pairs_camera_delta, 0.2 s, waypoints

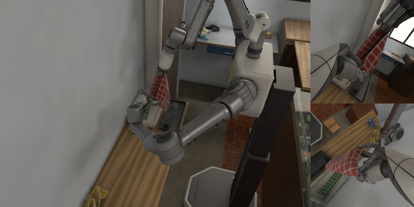R 37 -179 1530, -25 24 94, -28 91 -30, 0, tips 18 46 135, 27 53 135, 9 54 137, -12 52 132. L 13 -12 1540, 74 13 67, 43 67 -61, 0, tips 17 -43 135, 21 -55 136, 7 -52 136, -11 -51 131. Base. Camera 1371, 1 -75 -66

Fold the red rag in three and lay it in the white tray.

R: position x=+11 y=-3 z=+23 rotation rx=+4.1 ry=+4.7 rz=-1.5 thumb thumb_x=+3 thumb_y=+28 thumb_z=-12 index index_x=-7 index_y=-16 index_z=-7 middle middle_x=-3 middle_y=-11 middle_z=-6 ring ring_x=+0 ring_y=+0 ring_z=+0 | L: position x=+6 y=-6 z=+6 rotation rx=-3.6 ry=-8.6 rz=-0.1 grip=+1 thumb thumb_x=+3 thumb_y=-28 thumb_z=-13 index index_x=+0 index_y=+18 index_z=-8 middle middle_x=-1 middle_y=+9 middle_z=-4 ring ring_x=+0 ring_y=-1 ring_z=+0 | base forward=+0 left=+0 turn_left=+0.0
